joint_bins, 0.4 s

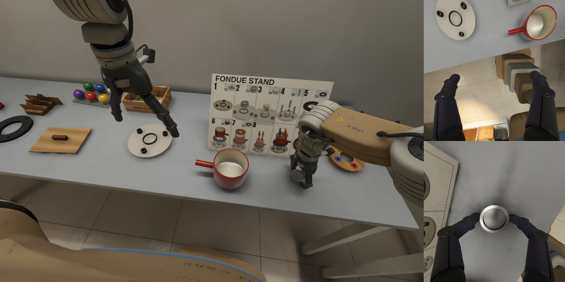R joints 83 -8 -127 40 -64 12 -65, 495 -166 801, 9 -15 -98, -87 -49 0, 52, tips 0 -34 146, 0 34 147. L joints 146 37 -122 125 -69 37 -97, 312 267 1099, 0 0 -100, 0 -100 0, 126, tips 0 75 146, 0 -74 147. Torso joints 524. Base. Camera 92 27 1388, 60 21 -77, 33 -94 0

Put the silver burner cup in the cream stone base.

127 128 132 126 126 125 125 65 128 136 126 128 115 125 128 128 128 128 128 128 128 255 128 128 128 128 128 128 128 128 128 128
